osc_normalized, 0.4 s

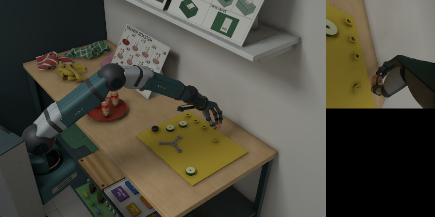R 720 -354 93, 4 -47 -88, 100 8 1, 29, tips 15 24 124, 25 67 125, 7 68 125. Base. Camera -461 -941 1081, 66 49 -57, 60 -80 0

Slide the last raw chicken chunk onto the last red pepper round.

[-0.138, 0.552, 0.140, 0.005, 0.000, 0.155, 0.72, -0.002, 0.006, -0.002, 0.000, 0.000, 0.000, 0.000, 0.000, 0.000, 0.000, 0.000, 0.000]
